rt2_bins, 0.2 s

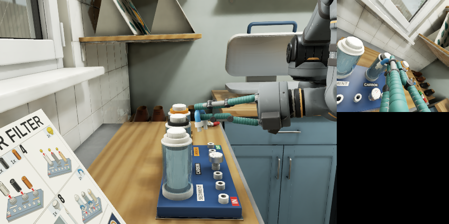R 510 280 1045, 94 -32 -14, 8 -19 98, 19. Base. Camera 540 948 1207, 8 -97 -24, -100 -7 -3

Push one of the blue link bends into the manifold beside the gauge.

0 112 153 99 104 110 161 234 128 128 128
